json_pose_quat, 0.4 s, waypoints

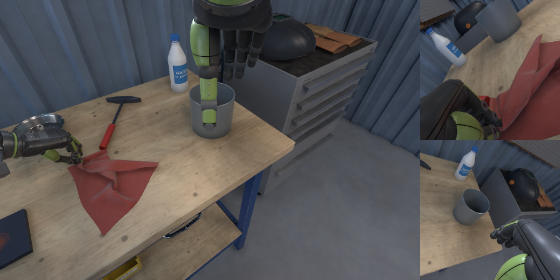R 359 44 347, 0 0 -100, 100 0 0, 96, tips 15 -12 123, 21 106 124, 4 106 125, -13 107 122, -28 104 102. L 465 447 26, 22 -16 -96, -78 57 -27, 0, tips 14 -41 125, 22 -50 126, 3 -49 127, -13 -47 122, -28 -49 109. Camera 104 15 503, 72 10 -69, 14 -99 0
{"right": {"position": [0.359, 0.044, 0.347], "rotation": [0.001, -0.708, -0.707, 0.001], "gripper": 0.096, "thumb": [0.015, -0.012, 0.123], "index": [0.021, 0.106, 0.124], "middle": [0.004, 0.106, 0.125], "ring": [-0.013, 0.107, 0.122], "little": [-0.028, 0.104, 0.102]}, "left": {"position": [0.465, 0.447, 0.026], "rotation": [0.063, -0.448, 0.883, -0.120], "gripper": 0.000, "thumb": [0.014, -0.041, 0.125], "index": [0.022, -0.050, 0.126], "middle": [0.003, -0.049, 0.127], "ring": [-0.013, -0.047, 0.122], "little": [-0.028, -0.049, 0.109]}}

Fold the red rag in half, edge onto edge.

{"right": {"rotation": [0.001, -0.708, -0.707, 0.000]}, "left": {"position": [0.465, 0.442, 0.039], "rotation": [0.061, -0.447, 0.885, -0.118], "gripper": 0.032, "thumb": [0.016, -0.020, 0.124], "index": [0.021, -0.073, 0.125], "middle": [0.004, -0.070, 0.125], "ring": [-0.012, -0.067, 0.121], "little": [-0.028, -0.073, 0.109]}}
